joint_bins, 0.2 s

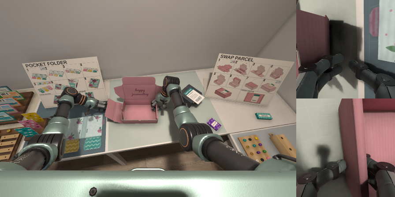R joints 31 -12 53 7 -92 -82, 526 -58 814, -17 28 -95, 5 96 27, 3, tips 0 -6 141, 12 14 146, -12 15 143. L joints 24 21 52 64 -91 -108, 512 262 831, 0 -72 -69, 0 69 -72, 10, tips 0 14 145, 12 -12 147, -12 -13 147. Torso joints 796. Base. Head 0 56. Camera 119 1 1546, 56 0 -83, 0 -100 0

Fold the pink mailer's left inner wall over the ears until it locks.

127 128 131 128 127 127 0 128 128 128 128 128 128 128 128 128 128 128 128 128 128 128 20 128 128 128 128 128 128 128 128 128 128 128 128 128 128 128
